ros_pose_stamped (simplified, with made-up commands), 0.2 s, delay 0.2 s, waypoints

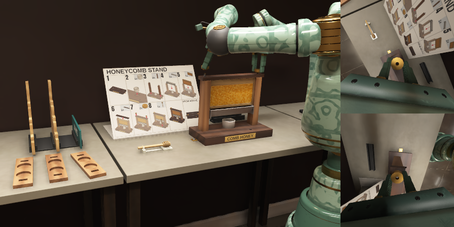R 410 -144 288, 0 0 -100, -98 20 0, 30. L 543 86 314, 31 13 -94, 37 -93 0, 31. Base. Camera -179 1292 509, 57 -77 -28, -80 -60 2
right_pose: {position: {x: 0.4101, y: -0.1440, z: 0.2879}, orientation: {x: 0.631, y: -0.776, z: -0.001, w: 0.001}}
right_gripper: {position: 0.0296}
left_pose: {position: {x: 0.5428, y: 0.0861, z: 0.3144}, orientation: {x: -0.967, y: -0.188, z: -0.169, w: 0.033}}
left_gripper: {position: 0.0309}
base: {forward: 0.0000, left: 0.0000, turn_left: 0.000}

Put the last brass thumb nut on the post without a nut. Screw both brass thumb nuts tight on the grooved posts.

right_pose: {position: {x: 0.4108, y: -0.1436, z: 0.2884}, orientation: {x: 0.628, y: -0.779, z: -0.002, w: 0.001}}
right_gripper: {position: 0.0237}
left_pose: {position: {x: 0.5428, y: 0.0860, z: 0.3045}, orientation: {x: -0.968, y: -0.184, z: -0.170, w: 0.032}}
left_gripper: {position: 0.0211}
base: {forward: 0.0000, left: -0.0003, turn_left: 0.000}
